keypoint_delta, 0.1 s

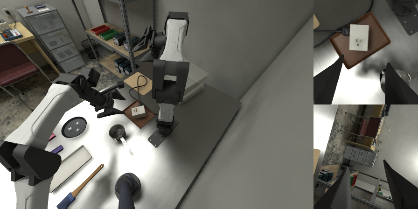R -85 312 513, -90 34 26, -40 -88 -25, 60. L -164 486 360, 46 87 17, 9 15 -99, 75. Camera 637, 0 80 60, 100 0 0

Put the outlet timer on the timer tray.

R500500500498496499502504501 L497495495499500497499502498
